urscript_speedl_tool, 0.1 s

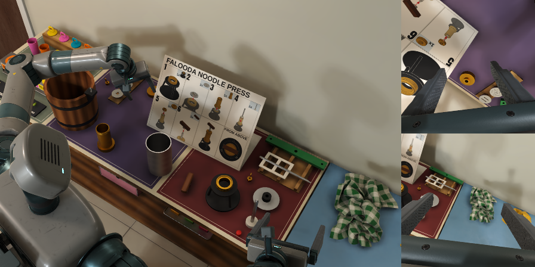R 257 1034 540, 44 47 77, 90 -23 -37, 128. L -192 1246 1193, 19 94 28, -94 25 -21, 82. Base. Camera 2198, 2 78 63, 100 -2 0

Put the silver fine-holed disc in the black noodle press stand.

speedl(in_tool([0.002, -0.003, 0.001, 0.00, 0.00, 0.00]), a=5) # right
rq_move(0) # right
speedl(in_tool([-0.168, 0.105, 0.131, -0.07, -0.14, 0.44]), a=5) # left
rq_move(113) # left
set_base([0.000, 0.000, 0.00])
